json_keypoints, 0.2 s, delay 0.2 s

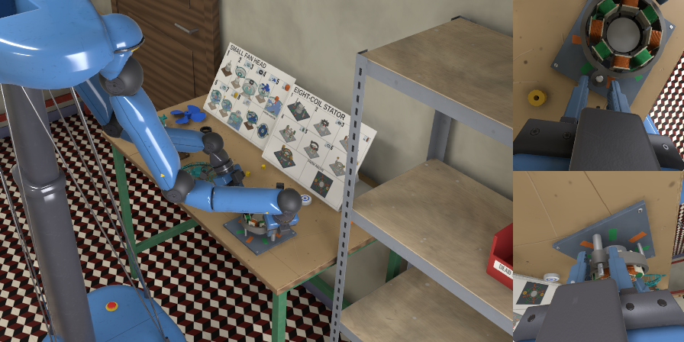R 432 -425 62, 17 48 -86, -94 35 0, 30. L 432 -256 64, 17 -47 -87, -94 -34 0, 30. Base. Camera -590 -1649 1403, 50 65 -57, 79 -61 0
{"right": {"points": [411.3, -482.4, 165.6, 455.4, -434.0, 62.1, 408.7, -416.8, 62.2]}, "left": {"points": [411.0, -199.1, 167.8, 408.3, -264.1, 63.9, 455.1, -247.1, 64.0]}, "base": [0.0, 0.0, 0.000]}

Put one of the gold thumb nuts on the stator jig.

{"right": {"points": [419.8, -491.9, 210.2, 459.1, -442.9, 105.0, 411.2, -429.5, 105.1]}, "left": {"points": [408.7, -159.2, 214.8, 405.9, -224.3, 110.9, 452.7, -207.4, 111.0]}, "base": [0.0, 0.2, 0.000]}
